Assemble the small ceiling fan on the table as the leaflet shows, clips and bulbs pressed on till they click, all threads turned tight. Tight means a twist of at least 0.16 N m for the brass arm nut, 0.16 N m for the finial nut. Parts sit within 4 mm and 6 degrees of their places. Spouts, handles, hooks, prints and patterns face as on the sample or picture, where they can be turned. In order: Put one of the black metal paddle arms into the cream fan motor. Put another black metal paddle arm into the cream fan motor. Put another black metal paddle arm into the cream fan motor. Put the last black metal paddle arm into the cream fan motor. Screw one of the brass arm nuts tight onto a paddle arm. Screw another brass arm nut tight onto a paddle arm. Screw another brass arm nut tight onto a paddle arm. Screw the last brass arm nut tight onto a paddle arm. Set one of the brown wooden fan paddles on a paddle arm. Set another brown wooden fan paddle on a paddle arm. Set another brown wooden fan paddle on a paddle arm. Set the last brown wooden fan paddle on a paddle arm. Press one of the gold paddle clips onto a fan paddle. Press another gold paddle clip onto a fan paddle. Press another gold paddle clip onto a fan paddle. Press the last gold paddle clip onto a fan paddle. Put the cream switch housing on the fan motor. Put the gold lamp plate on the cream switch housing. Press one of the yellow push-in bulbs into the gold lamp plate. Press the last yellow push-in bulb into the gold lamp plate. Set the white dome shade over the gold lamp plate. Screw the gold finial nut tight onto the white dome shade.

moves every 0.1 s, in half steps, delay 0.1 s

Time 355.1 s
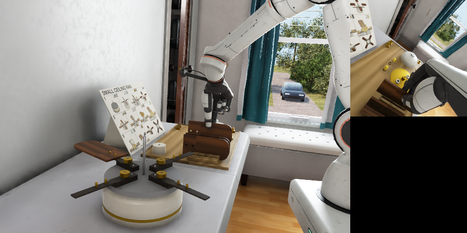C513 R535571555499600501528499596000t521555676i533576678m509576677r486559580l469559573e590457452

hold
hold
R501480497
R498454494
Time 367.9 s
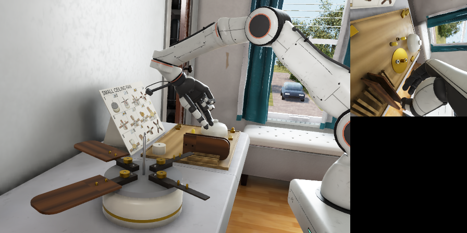C513 R531570547556575464536518592018t522547676i534586678m509586678r486557594l470555584e561482472

hold
hold
R502498495
hold
hold
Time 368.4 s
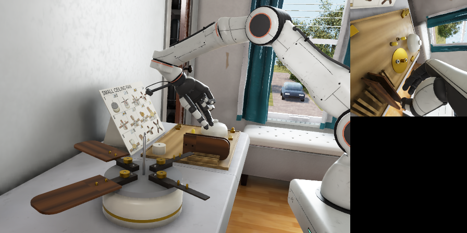C513 R531570546556575464536517592018t522547676i534586678m509586678r486557594l470555584e561482472

R501498497
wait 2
R502512499t500504500i500496500m500496500
R503526501
R504532500t500501500i500499500m500499500
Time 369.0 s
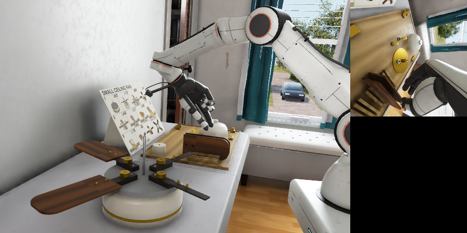C513 R531572546556575464535517592014t522549676i534584678m509584678r486557594l470555584e561482472

R504528500503500501500t500508498i499497499m500496498r500500498l500500499
R503522501t499501500i500499500m500499500r499500500l501500500
R502518499t500507498i500497499m500496499r500500499l500500499
R503514501t501514495i499493498m499493497r500500496l501501497
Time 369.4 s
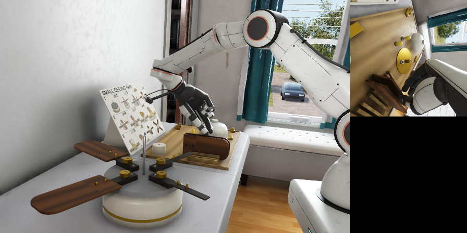C513 R532578547556575465535517592007t521553676i533582677m509581677r486557593l470555584e560484473

R503514501t502520493i498490497m499490496
R503514501t503516494i499493498m499494497r500500496l501501496
R504516500t504508498i500499500m500500501r500500496l501501496
R504520500t505505499i500501500m500502501r500500496
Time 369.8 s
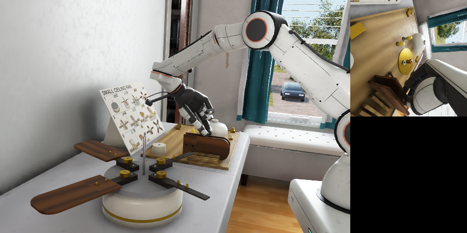C513 R531580547555576465535517592000t517556674i533577676m508575675r486557589l470556580e559485473

R506522500t505504499m501503501r500501496l500501497
Rt503504499i500502500m501503501r500501496l500501497
Rt500502500i501503501r500501496l500501497
Rt501503500i501502501m500501501r499501497
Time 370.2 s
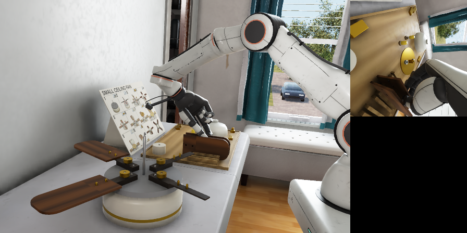C513 R531583547556575465536517592004t520553675i533579676m509579676r486558584l470558576e559486474

R503498501t502505498i500500501r499502498l500501498
Rt501499501i500500501m500500502r500499512l500497510
R502498499i500497501m500497501r500498512
Rt501498501i500496501m500496501
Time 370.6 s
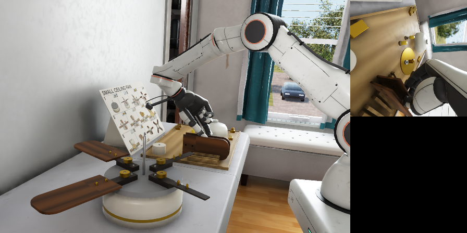C513 R532583547556575465535517592007t521552676i533580678m509579678r486558588l469556579e559486474

R501496497i500495500m500495500
Rt501505499i500498499m500499499
Rt501513497i499496498m500497498r500501498l501501498
Rt501520494i499494497m499495496r500500496l501501496
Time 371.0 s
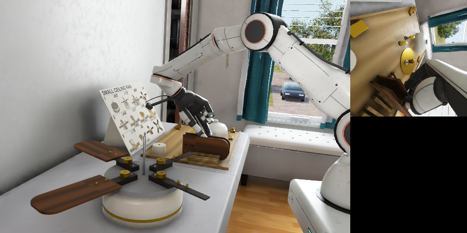C513 R531583547556575465535517592004t522551677i534576678m509576678r486557593l469555584e559486474

Rt501519493i498491496m499492495r500500496
Rt501519494m499490496r500500496l501501496
R501490497504498499500i498491497r500500496l501501497
R501482497508494499500r500501496l501501497
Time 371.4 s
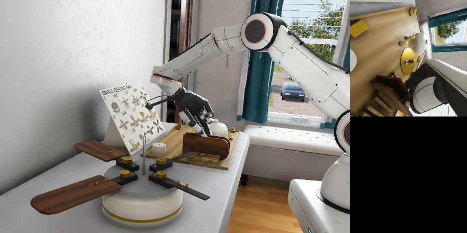C513 R531583547556575465535516592001t521554676i533576678m509576678r486557588l470557580e559486474

R500476496514488497500r500501496l500501497
R502472493516486496500
R500460496510492498500m499490495r500501496l500501497
R501452497
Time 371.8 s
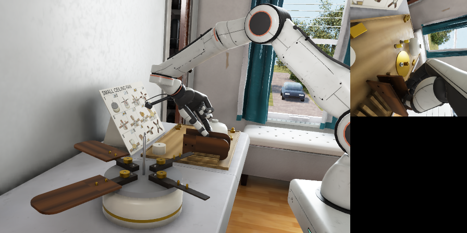C513 R531578547560577477528507596000t521555677i534576678m509576678r486558584l470558576e560481469

R502458499500500500500r499501497l500501497
R501468497r499501497
R503482497
Rr500502498
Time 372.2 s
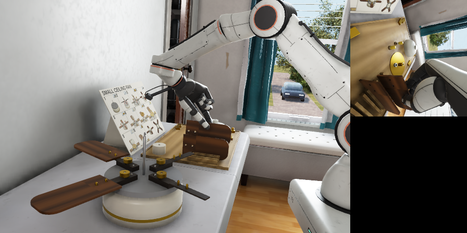C513 R531570547560577478528506596000t521555677i534576678m509576678r486559580l469559573e562478467

hold
hold
hold
hold
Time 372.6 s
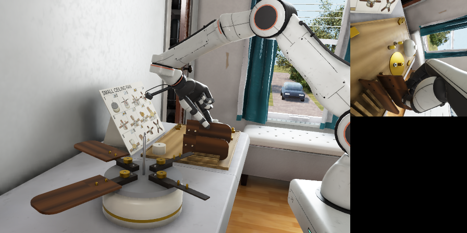C513 R532570547560577478528506596000t521555677i534576678m509576678r486560579l469559572e562477467

hold
hold
hold
R501478497
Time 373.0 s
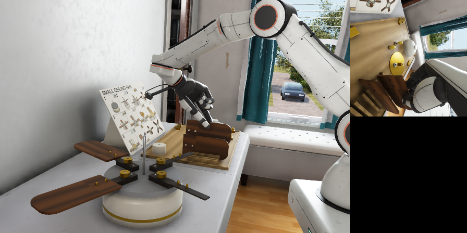C513 R532570547560577478528506596000t521555677i534576678m509576678r486561579l469559572e562478467

R500454496
R499418487496500501500
R500394474488500503500
R498384451480502504500
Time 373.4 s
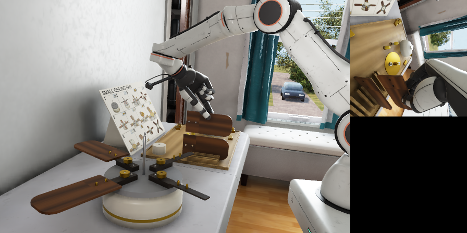C513 R531557545560577476527509596000t521555677i534576678m509576678r486561579l469559572e564475465

R498394430470504505500
R496414409462504508500
R495432394455504511500
R495456384451504511500
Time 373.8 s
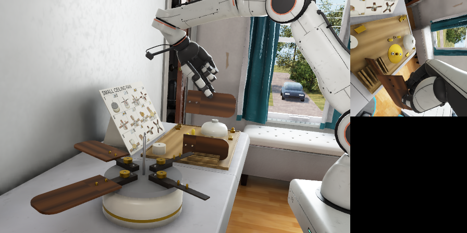C513 R530537528554573459528531591000t521555677i534576678m509576678r486561579l469559572e570468460

R495474377449506514500
R496490375450508515500
R497502372450510515500
R497512372452512515500
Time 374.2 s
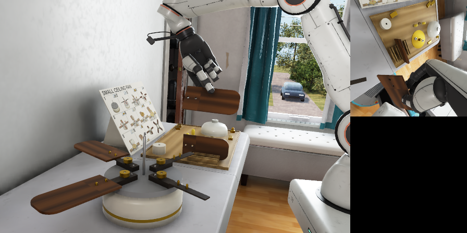C513 R528532500545560434525563574000t521555677i534576678m509576678r486561579l469559572e575464455

R496520370453512516500
R495528373456514519500
R497536372459516521500
R498542376462518519500
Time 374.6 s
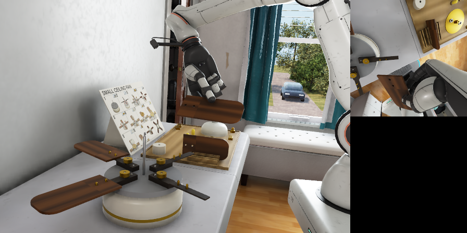C513 R526536472532539414520586547000t521555677i534576678m509576678r486561579l469559572e581459450

R499548378464518518500
R497554379467520520500
R498560380469520521500
R498568385473522519500
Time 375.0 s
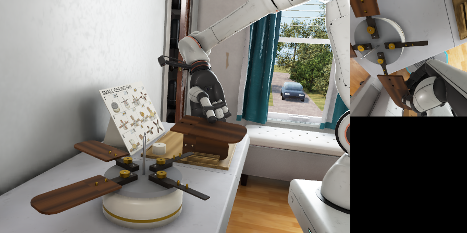C513 R524546445517518403511597520000t521555677i534576678m509576678r486561579l469559572e587456445

R499576389476522516500
R501574409482520514500
R501570433489518511500t501517494m499489494
R502556463496512506500
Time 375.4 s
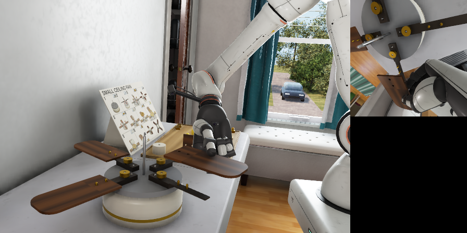C513 R522561423504501400500600501000t521555677i534576678m509576678r486561579l469559572e587456444

R502538482
R500518496502504499500
hold
R502500499
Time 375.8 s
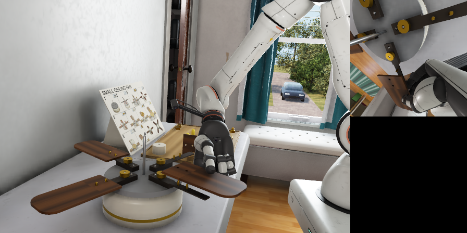C513 R522568419500499400498600499000t521555677i534576678m508576678r486561579l469559572e583457445

hold
hold
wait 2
R501500502
hold
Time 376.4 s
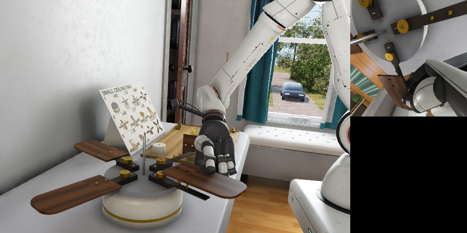C513 R522568419500500400499600500000t521555677i534576678m508576678r486561579l469559572e584457445

hold
hold
R502512499498502501500
R504526500497504503500
R504532500
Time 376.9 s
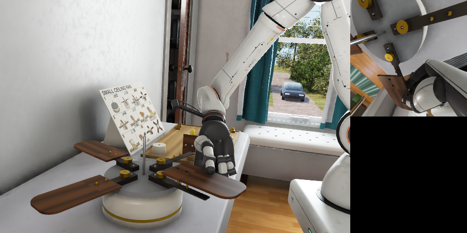C513 R522569419499499400498600499000t521555677i534576678m508576678r486561579l469559572e583457446

R504528500
R504522499
R502518499499500498500
R500516500499500496500
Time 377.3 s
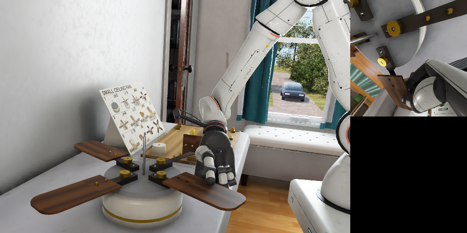C513 R523575419498498400497600498000t521554677i533576678m508576678r486561579l469559572e579460449

R500516500498500494500
R499510498t502520493i499496498
R499502498499500498500
hold
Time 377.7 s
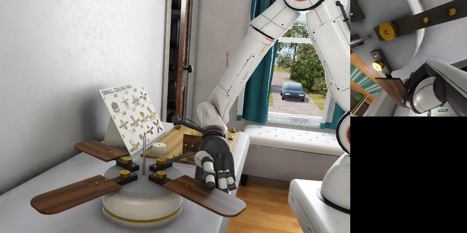C513 R523578419498496400500600496000t520553677i533574677m508575678r486561579l469559572e576462451

R502498499
Rt501514496i499494498m500493496
Rt500505499i500498500m500497499
Rt500499500i500501500m500501500
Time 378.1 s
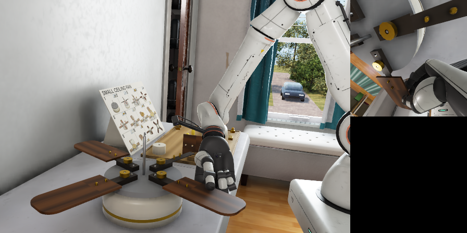C513 R523578419498496400500600496001t521554677i533575677m508576678r486561579l469559572e576462451

Rt500499500i500501500
Rt500498499i500502499m500502499
Rt500498500i500502500m500502500
Rt500495500i500507500m500507500r500499502l500499502
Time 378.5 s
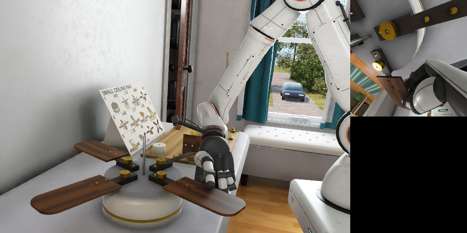C513 R523578419498496400500600496005t521551677i534577677m508578677r486561579l469559572e576462451

Rt500494500i500508500m500508500r500496504l501497504
Rt501496500i500507500r500497509l501497507
Rt501499500r500499506l501499505
R501500502r500500504l500499503
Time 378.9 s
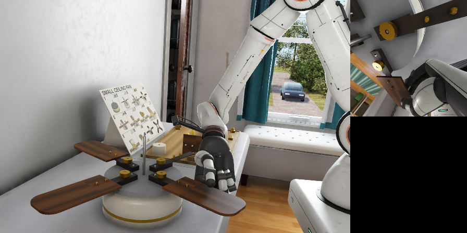C513 R523578419498496400500600496019t521546677i534585677m508586677r486557586l469556578e576462451

R506500515r500500503l500500502
R512500532l500500502
R520500550r500500503l501500502
R523500560r500500503l501500502
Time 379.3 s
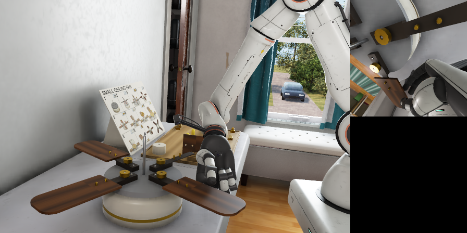C513 R524578424498496400500600496019t521546677i534586677m508586677r486557590l469556581e576462453

R522498549502498495500r500500503l501500502
R514494531508494488500r500500503l500500503
R499488520523488472500
R487482516537482457500
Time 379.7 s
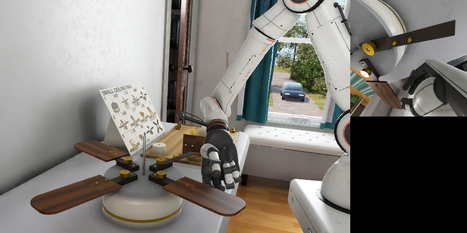C513 R528578434500501400507600501019t521546677i534586677m508586677r486557593l469556584e578462456

R476474516553482453500l501500500
R470472516562484456500
R466468518568486465500
R464466517571490474500
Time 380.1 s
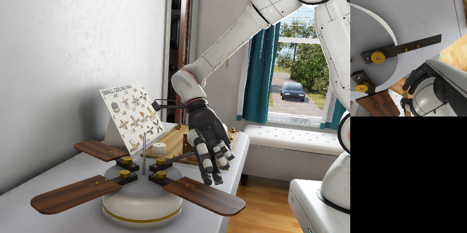C513 R524574438516538409537583541019t521546677i534586677m508586677r486557594l470556584e579459445

R462464519577494487500
R462466519577496500500
R462466519575496511500
R461466522574498524500
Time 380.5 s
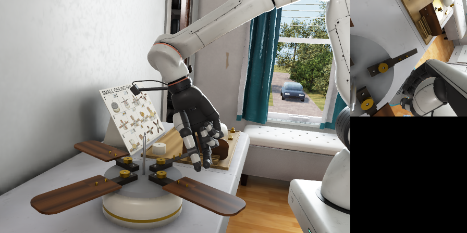C513 R516569445523579444540545580019t521546677i534586677m508586677r486557594l470556584e582456434

R462468524570498537500
R465472525563498546500
R462476528555496553500
R457482528546496557500
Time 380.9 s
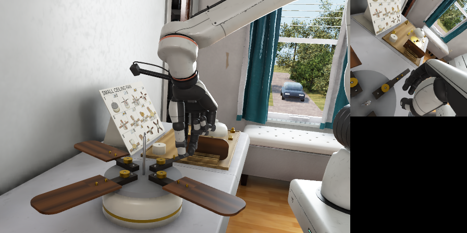C513 R506564453497599490532510594019t521546677i534586677m508586677r486557594l470556584e594452426

R450490526529496547500
R446500526516496530500
R444510537508498516500
R452516542
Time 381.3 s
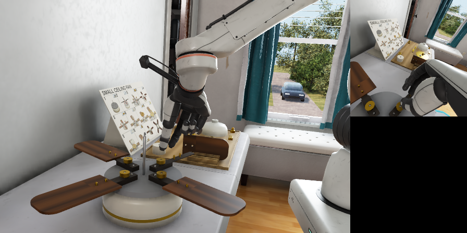C513 R494563461469595509528500596019t521546677i534586677m508586677r486557594l470556584e599451425

R478516537
R501514525
R511506511
R506502504
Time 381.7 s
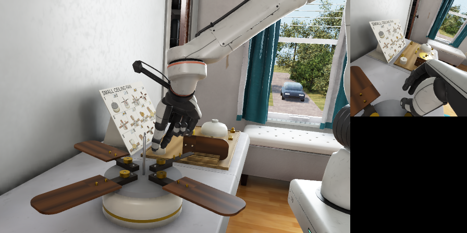C513 R490566468468594509528500596019t521546677i534586677m508586677r486557594l470556584e593452426

hold
hold
B500497500
B498490500
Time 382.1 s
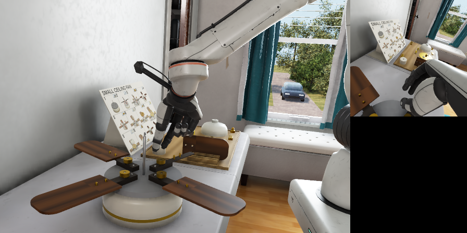C513 R490566468467594510528500596019t521546677i534586677m508586677r486557594l470556584e593452426

B496479500
B494467500
B492458500
B490449500
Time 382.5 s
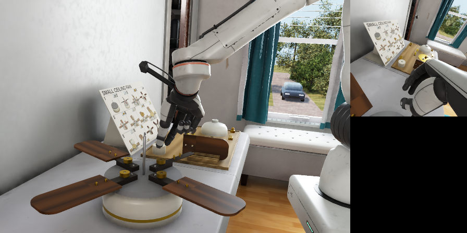C513 R493566478468594510528499596019t521546677i534586677m508586677r486557594l470556584e595452434

B489444500
B489438500
B488437500
B488436500
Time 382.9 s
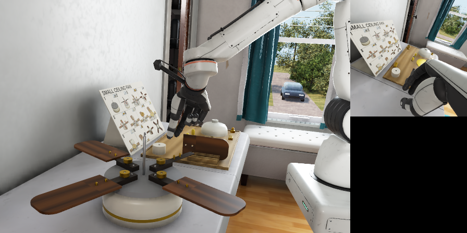C513 R500566503468594510528499596019t521546677i534586677m508586677r486557594l470556584e602452458

B488437500
B489439500
B490445500
B491453500
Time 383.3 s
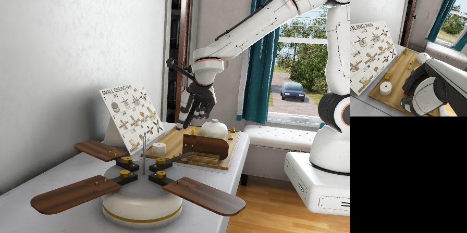C513 R508566530467594510528500596019t521546677i534586677m508586677r486557594l470556584e610452485

B493462499
B495471499
B497481500
hold
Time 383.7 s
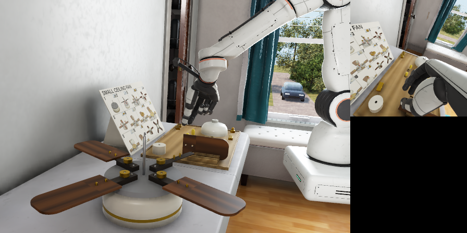C513 R512566545467594509528500596019t521546677i534586677m508586677r486557594l470556584e615452502

hold
hold
hold
hold
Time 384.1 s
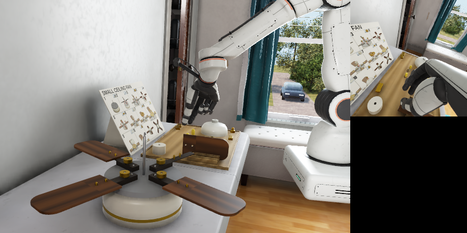C513 R512566545467594510528500596019t521546677i534586677m508586677r486557594l470556584e615452504

R510490498499500496500t500502500i500499501m501499501
R521480494497500488500t500505499i500499500m501499500r500500499
R542480488495500476500t500501500i500499500r499500500
R559490481492500464500
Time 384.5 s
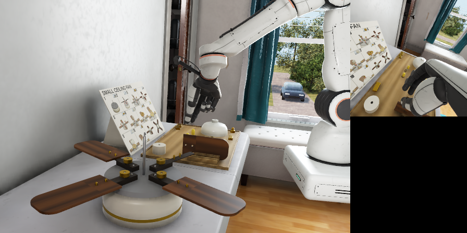C513 R515564545473596509528499596015t521549676i534585678m509585678r486557594l470556584e617452504

R561506480490500463500
R552518484488500468500
R535524491491500478500
R516522496496500489500
